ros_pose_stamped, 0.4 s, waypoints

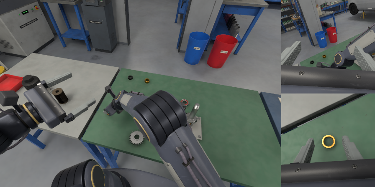R 436 307 62, 23 57 -79, 93 -37 0, 58. L 277 279 393, 89 -45 -7, -45 -84 -30, 110. Base. Camera 46 22 700, 64 17 -75, 26 -97 0
right_pose: {position: {x: 0.4364, y: 0.3066, z: 0.0618}, orientation: {x: -0.782, y: -0.531, z: -0.270, w: 0.182}}
right_gripper: {position: 0.0580}
left_pose: {position: {x: 0.2773, y: 0.2791, z: 0.3931}, orientation: {x: 0.678, y: -0.275, z: 0.680, w: 0.054}}
left_gripper: {position: 0.1100}
base: {forward: 0.0000, left: 0.0000, turn_left: 0.000}

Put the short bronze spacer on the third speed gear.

right_pose: {position: {x: 0.4408, y: 0.3198, z: 0.0176}, orientation: {x: -0.782, y: -0.531, z: -0.270, w: 0.182}}
right_gripper: {position: 0.0480}
left_pose: {position: {x: 0.2776, y: 0.2795, z: 0.3929}, orientation: {x: 0.678, y: -0.275, z: 0.680, w: 0.054}}
